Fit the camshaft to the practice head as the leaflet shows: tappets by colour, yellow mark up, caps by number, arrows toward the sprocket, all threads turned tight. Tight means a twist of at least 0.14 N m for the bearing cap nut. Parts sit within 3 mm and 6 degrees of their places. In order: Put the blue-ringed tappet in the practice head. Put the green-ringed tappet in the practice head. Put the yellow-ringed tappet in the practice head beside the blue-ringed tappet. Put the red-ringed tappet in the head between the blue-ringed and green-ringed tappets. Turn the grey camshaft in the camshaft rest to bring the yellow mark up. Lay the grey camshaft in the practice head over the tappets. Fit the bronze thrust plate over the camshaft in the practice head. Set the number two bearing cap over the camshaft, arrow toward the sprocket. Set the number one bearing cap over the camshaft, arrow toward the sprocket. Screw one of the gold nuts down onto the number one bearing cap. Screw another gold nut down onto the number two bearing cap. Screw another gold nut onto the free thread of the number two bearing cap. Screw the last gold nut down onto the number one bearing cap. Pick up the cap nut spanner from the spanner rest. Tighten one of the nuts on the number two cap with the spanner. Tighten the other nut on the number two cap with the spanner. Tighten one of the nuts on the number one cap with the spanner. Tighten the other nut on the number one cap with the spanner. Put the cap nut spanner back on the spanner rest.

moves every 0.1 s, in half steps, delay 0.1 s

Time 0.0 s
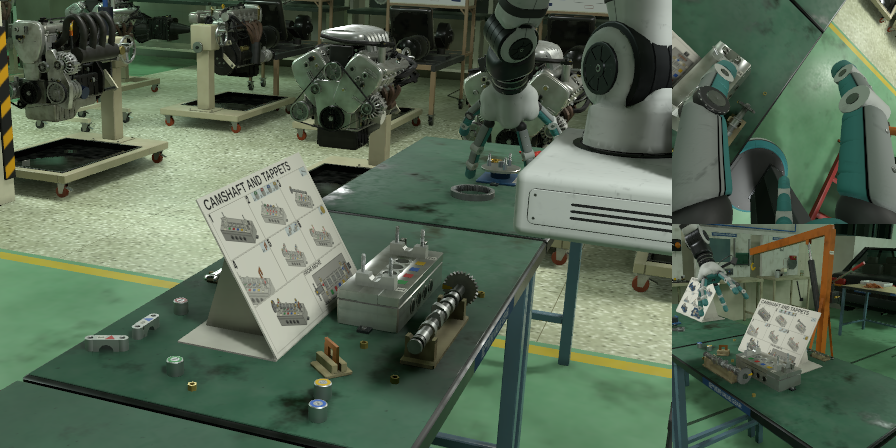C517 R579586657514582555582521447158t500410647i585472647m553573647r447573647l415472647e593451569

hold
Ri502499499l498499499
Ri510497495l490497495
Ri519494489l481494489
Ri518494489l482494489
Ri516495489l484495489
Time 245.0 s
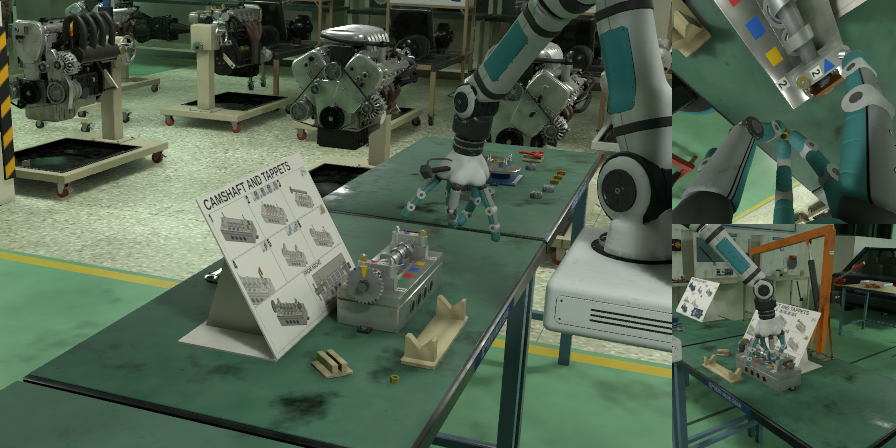C517 R561633701491599514526489596010t500488646i595470643m507511646r492511647l410471645e609505627

R467484520519412490500i498501501
R467484520519412490500
R468486516518412487500i497501501
R469488514516412485500
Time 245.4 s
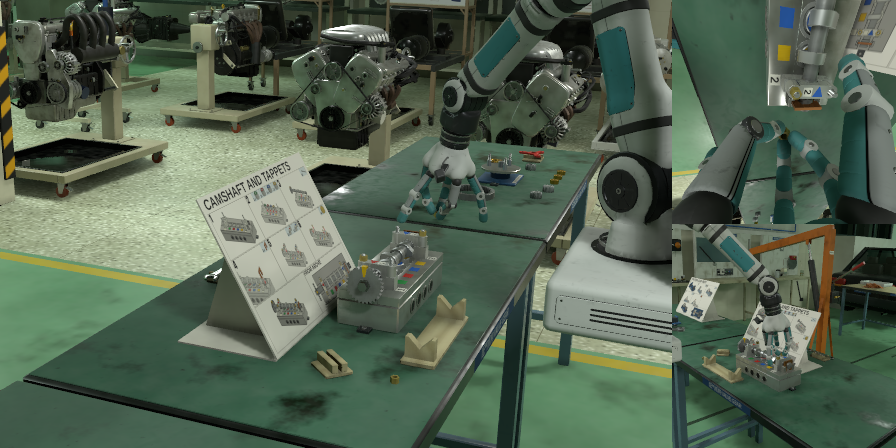C517 R553630705486597519461477589010t500488646i592471644m507511646r492511647l411471645e607506628

R471488510514412484500
R471488509514410484500
R475488505515410482500
R476488502513412481500
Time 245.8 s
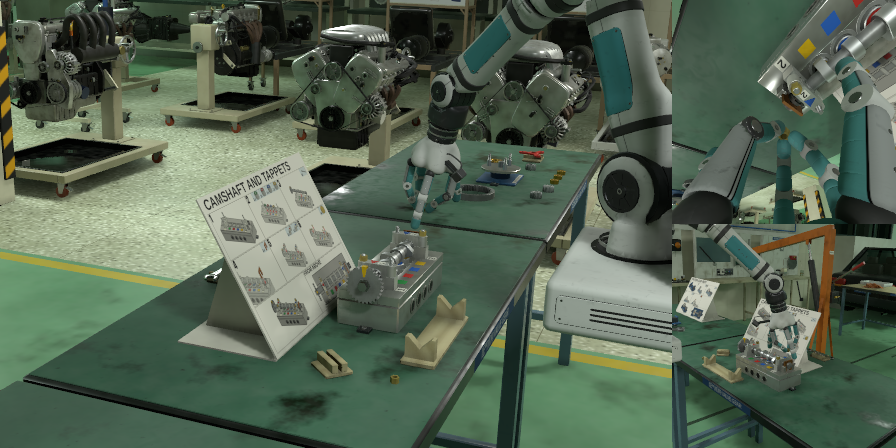C517 R547628708484597521413477543010t500488646i589471645m507511646r492511647l411471645e605507629

R478490501511412481500
R481492499510412480500
R482492496508412479500
R483492494505410481500
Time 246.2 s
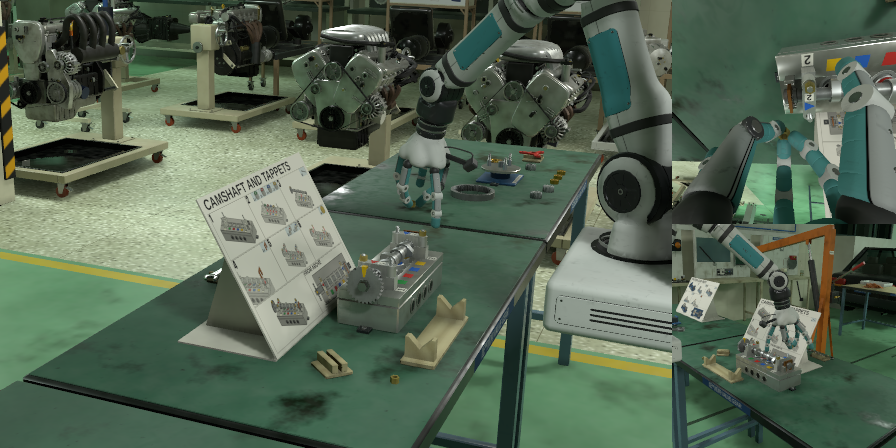C517 R542626708485597519403490478010t500488646i589471645m507511646r492511647l411471645e603508630

R486492493503410480500
R488492493503410480500
R488494491503410482500
R489494490500410483500
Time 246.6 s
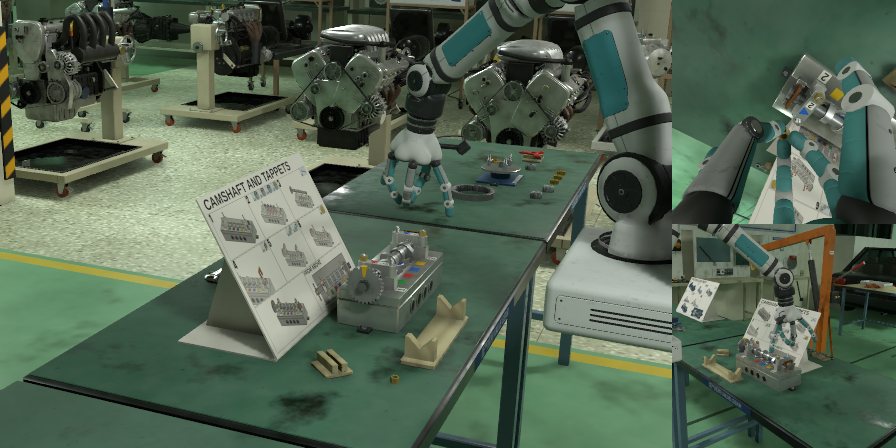C517 R538625707489599513437504422010t500489646i589471645m507511646r492511647l411471645e600509632

R489494490497410484500
R491494490495410485500
R492502488494412487500
R492512488493414489500
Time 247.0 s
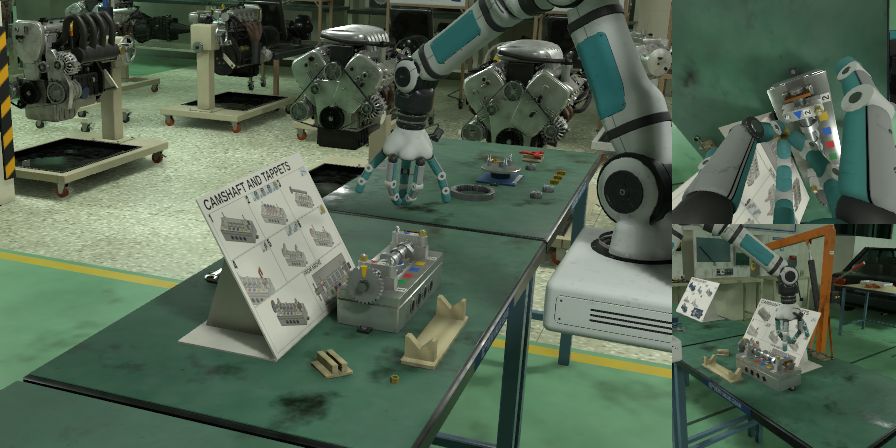C517 R535624705495600506500506400010t500489646i589471645m507511646r492511647l411471645e597511634

R493530489493432491500
R496546494495462496500t500509495m495493496r506490494
R501544496498484499500
R503522499
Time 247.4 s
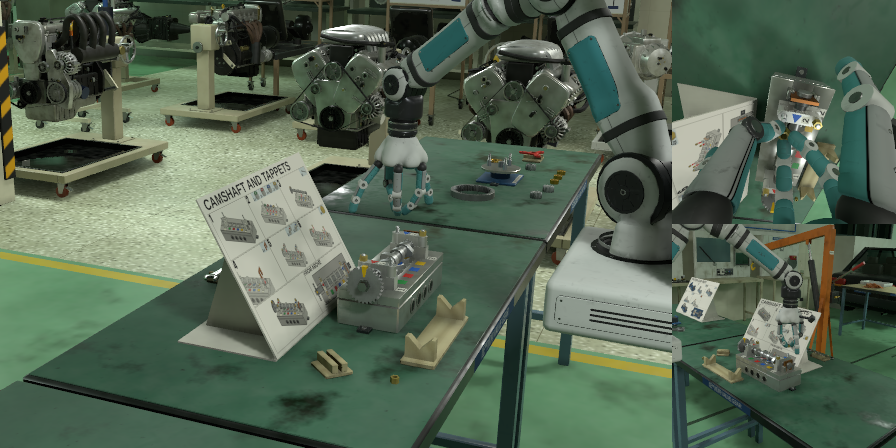C517 R534630703500600500547500412010t500488647i589471645m507511646r492511647l411471645e593515638

hold
hold
R502500501
R501504503
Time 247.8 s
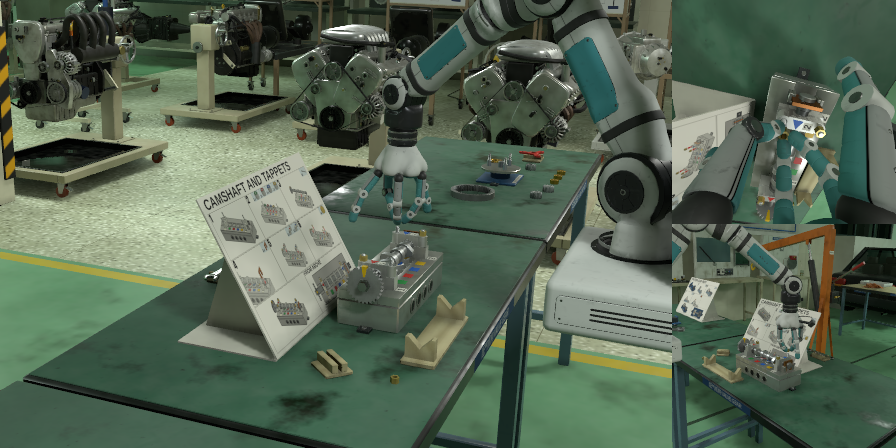C517 R534633703500600500549500413010t500488647i589471645m507510647r492511647l411471645e592515639

R501508503
R502512501
R503516499
R501516498
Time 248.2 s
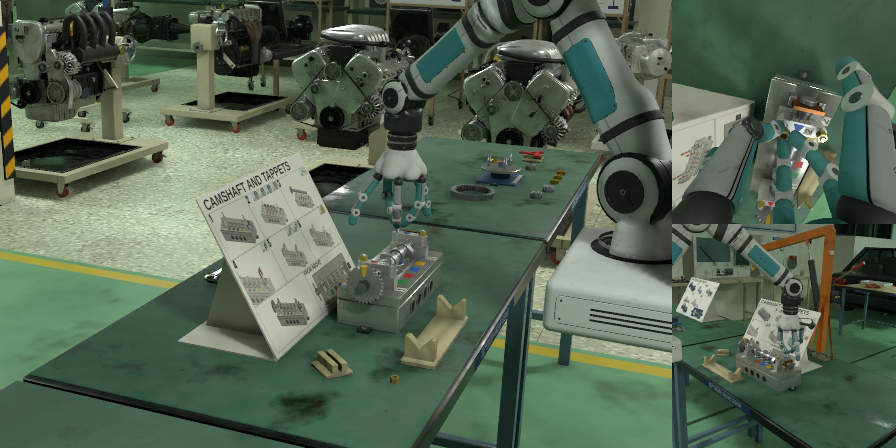C517 R534636703500600500549500413010t500488647i589471645m507510647r492511647l411471645e591516640

R501508498
R503500499500500500500
hold
hold
R501500498500512500500
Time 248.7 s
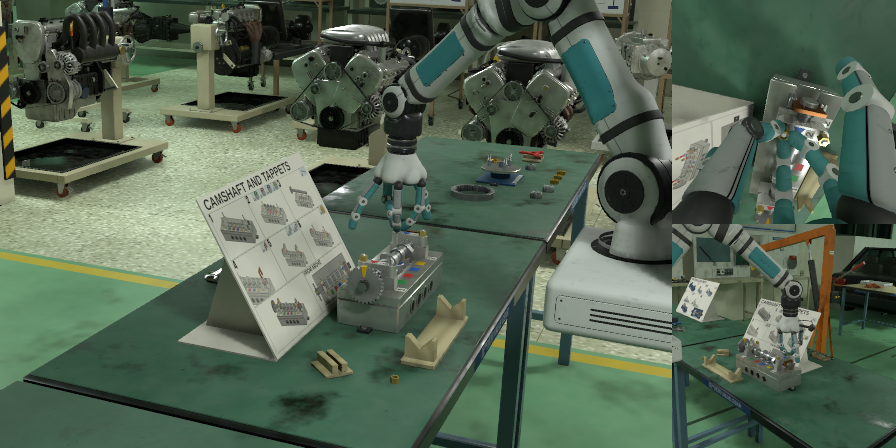C517 R534637703500600500549500413009t500488647i589471645m507510647r492511647l411471645e590517640

R501500496500528500500
R501500496500560500500
R501500498500588500500
R501500498500602500500
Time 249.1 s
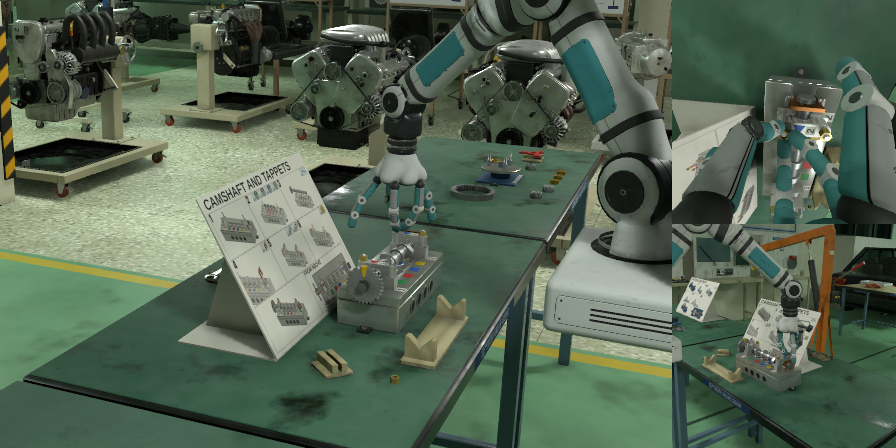C517 R534637703500600500528500404009t500488647i589471645m508509646r493511647l411471645e590517640

R501500498500606500500
R501500498500608500500
R501500498499606502500m494496496r504490494
R503500499499606502500
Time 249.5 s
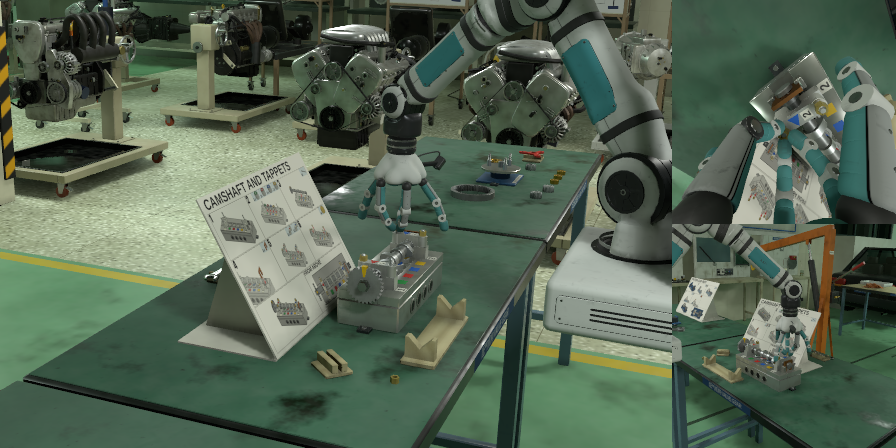C517 R534637703500600500453500412009t500488647i589471645m508509646r493511646l411471645e590517640

R503500499500606500500
R500498500500606500500
R500498500500606500500
R502498501499606502500
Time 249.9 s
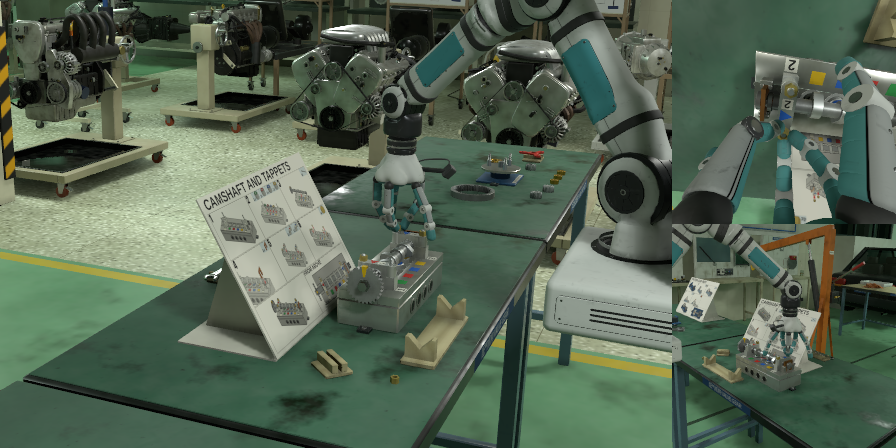C517 R534637702500600500405500470009t500488647i589471645m508509646r493511646l411471645e590517640

R502500501499606502500
R502498501500606500500
R502498501500606500500
R502500501500604500500
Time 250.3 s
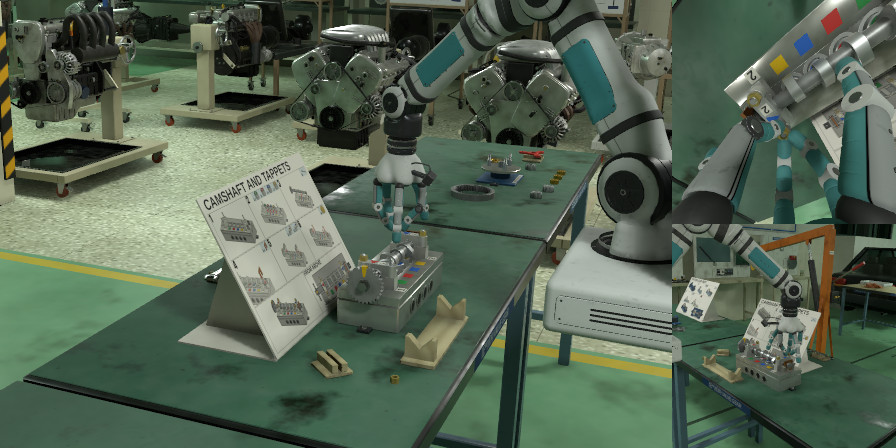C517 R534637702500600500411500546009t500488647i589471645m508509646r493511646l411471645e590517640

R503498499500604500500
R503498499500604500500
R503498499499606502500t500511494m494497497r503490494
R503498499499606502500
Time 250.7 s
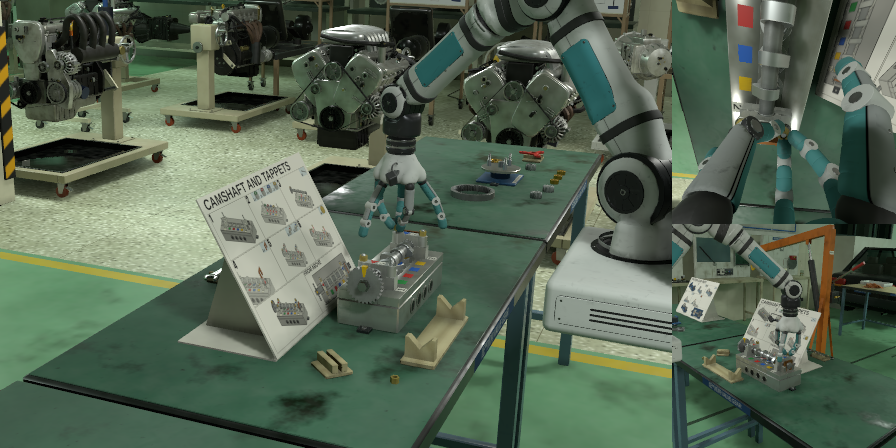C517 R534637703500600500469500595009t500488647i589471645m508509646r493511646l411471645e590517640

R504498500500604500500
R504498500500604500500
R503498499500606500500
R503498499500606500500
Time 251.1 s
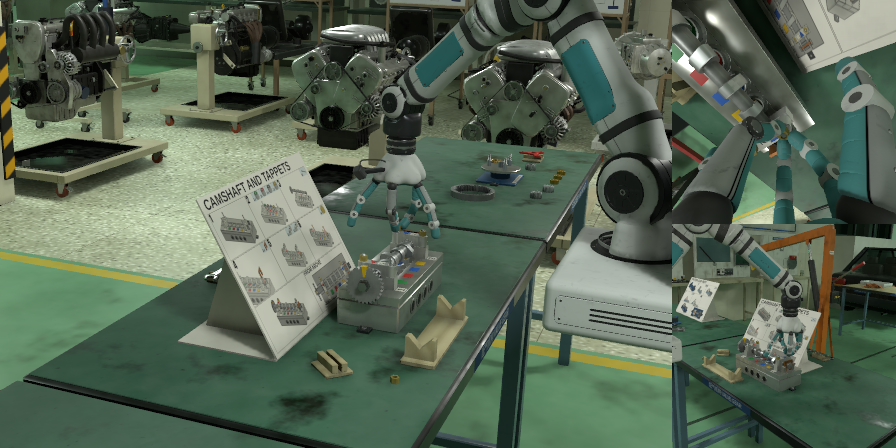C517 R534637703500600500545500589009t500488647i589471645m508510646r492511646l411471645e590517640

R503498499500604500500
R503498497500604500500
R503498497500604500500
R503498497500604500500
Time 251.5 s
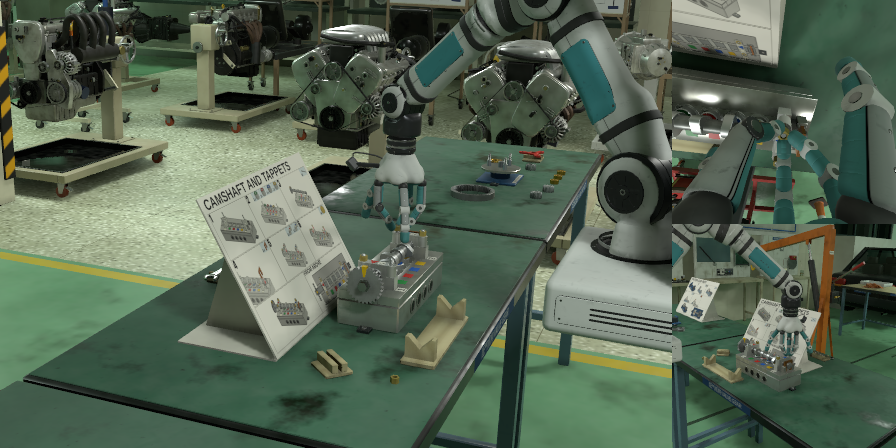C517 R534637703500600500595500532009t500488647i589471645m508510646r492511646l411471645e590517640

R503498497500606500500
R503498497500606500500
R503498497500578500500
R501498496500536500500
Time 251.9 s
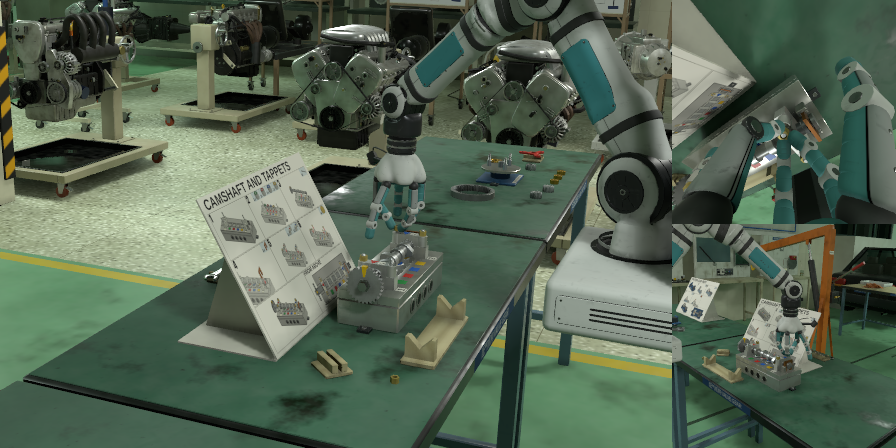C517 R534637703500600500590500456009t500488647i589471645m507510646r492511646l411471645e590517640

hold
hold
R501498496500496500500t500507496m497498498r503493496
R501498496500492500500t500502499m499499499r501498499
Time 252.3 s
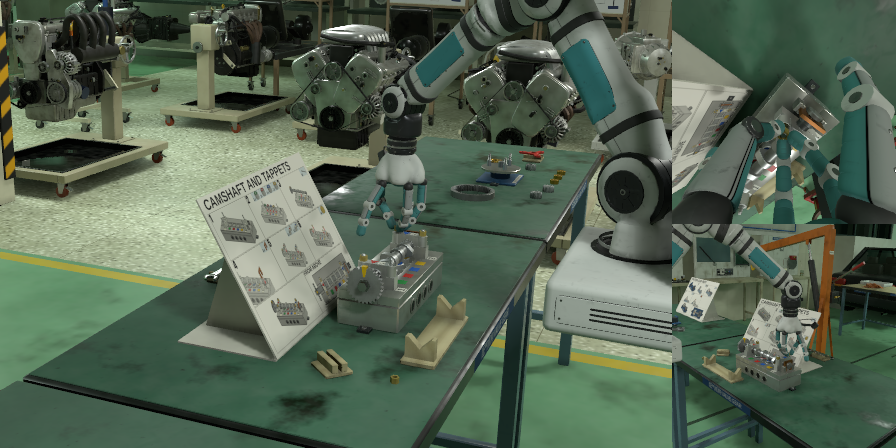C517 R534637703500600500581500442009t500488647i589471645m507510646r492511646l411471645e590517640

R501498496500480500500t500499500m500501500r500501500
R501500498500464500500m500501500r499501500
R501500498500436500500m500501500
R503498499500410500500t500500499m501501500r499501500
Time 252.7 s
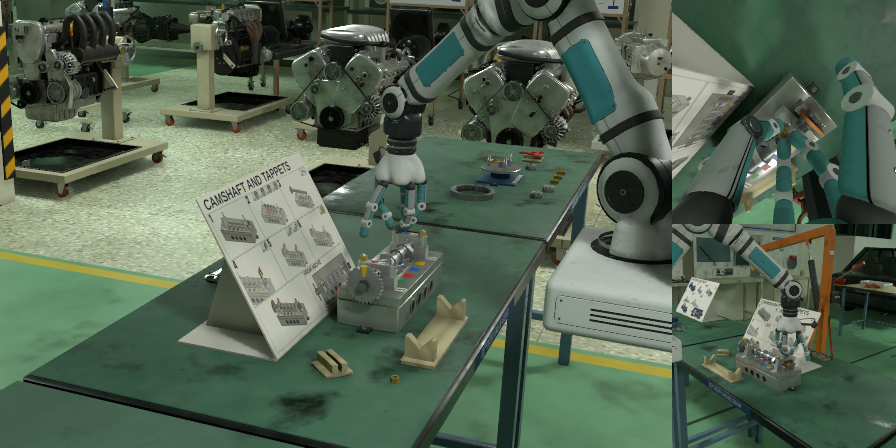C517 R534637703500600500589500454012t500486648i589471645m508511646r491511646l411471645e590517640

R503498499500398500500t500497499m502502499r498503500
R502498501500396500500m503502499r499502500
R500498500500396500500m502502500
R501498498500396500500i510497495l490497495
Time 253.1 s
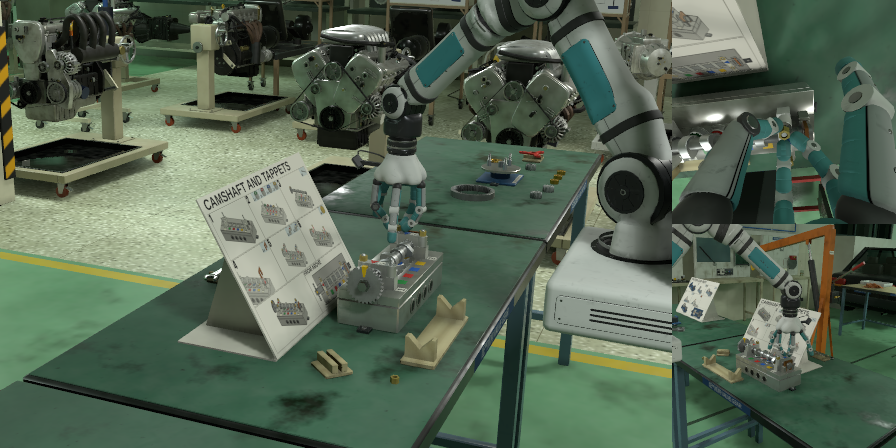C517 R534638703500600500597500523017t500484646i589471645m509513646r490513646l411471645e590517640

R503498499500396500500i516495491l487496492
R503498499500396500500i515495490l487496492
R502498501500396500500i512496491l487496491
R502498501500396500500i509497492
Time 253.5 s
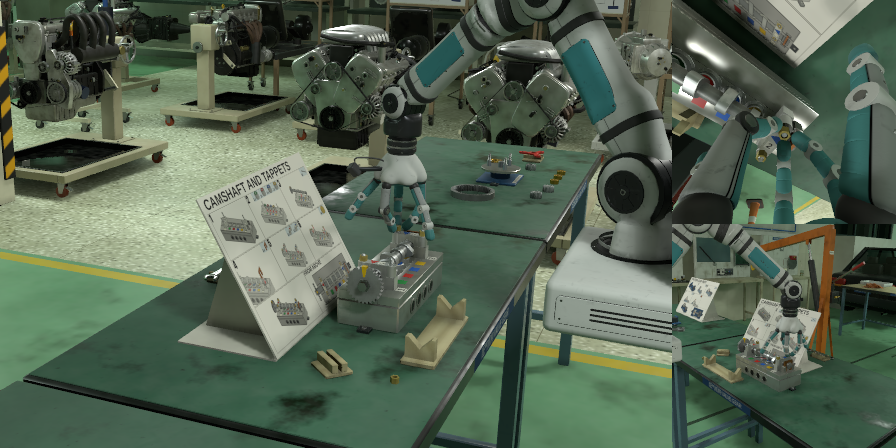C517 R534637702500600500553500585019t500483646i602467638m511514646r490514646l400468639e590517640

R502498501500396500500i507497494l492497494
R501498498500396500500l495498495
R501498498500396500500
R503498499500396500500i501500499l499500499
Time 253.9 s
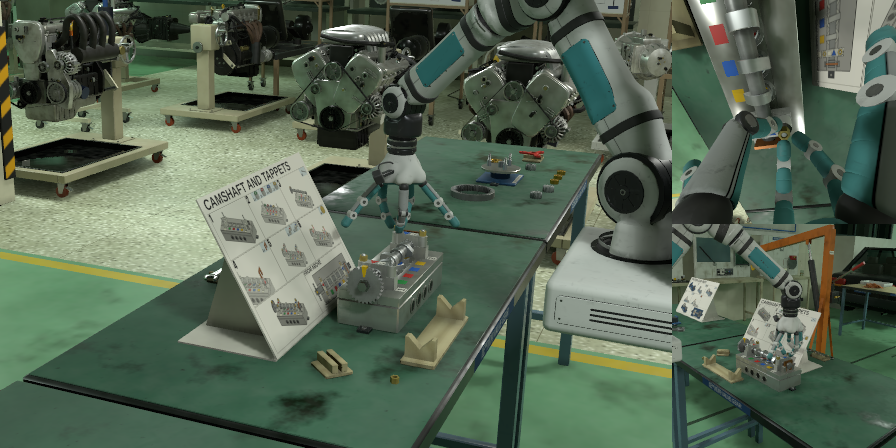C517 R534637703500600500479500598019t500483646i612464630m511514646r490514646l388464630e590517640

R503500499500396500500l496499496
R503500499500398500500l496499496
R500498500500398500500
R500498500500396500500l496499496
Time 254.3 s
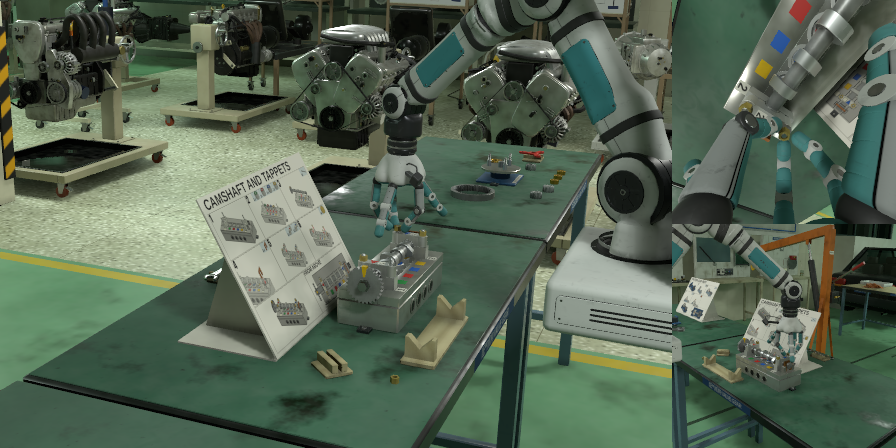C517 R534638702500600500417500556019t500483646i612464629m511514646r490514646l390464632e590517640

R503498499500396500500l496499496
R503498499502396501500
R503498499502396501500
R503498499500396500500
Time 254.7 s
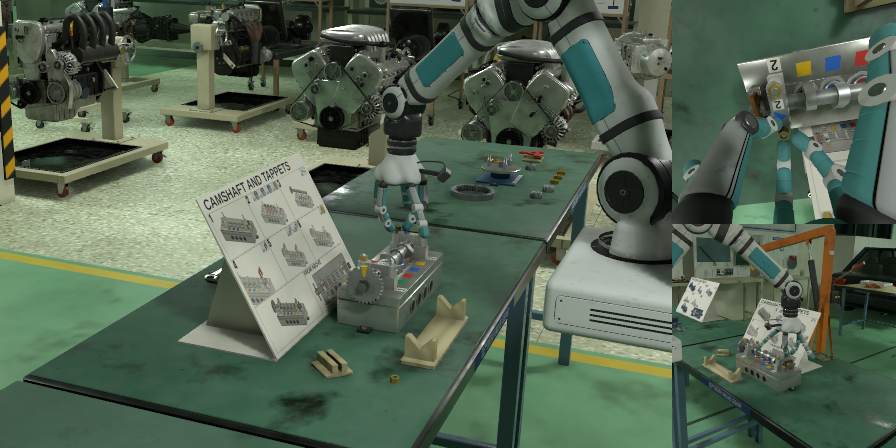C517 R534638703500600500402500482019t500483646i613464629m511514646r490514646l389464631e590517640

R501498498501396498500
R500498500500396500500
R503498499500396500500
R504498500500396500500
